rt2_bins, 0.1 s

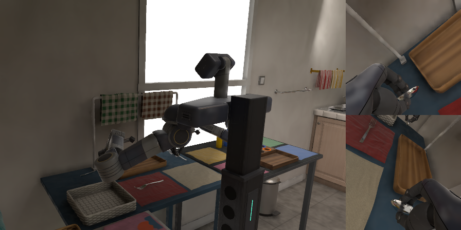R 510 -216 71, 3 2 -100, 36 93 3, 1, tips 16 40 123, 23 54 125, 6 57 124, -10 43 56, -22 42 50. L 534 269 101, 6 -1 -100, -99 10 -6, 0, tips 15 -38 123, 24 -53 125, 6 -54 124, -10 -43 56, -22 -42 51. Base. Camera -714 974 706, 72 -66 -22, -67 -74 4

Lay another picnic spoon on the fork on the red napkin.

0 122 128 128 129 127 115 255 128 128 128 128 128 128 128 128 128 128 128 128 128 128 128 118 115 128 128 126 129 255 128 128 128 128 128 128 128 128 128 128 128 128 128 128 128 128 128 128
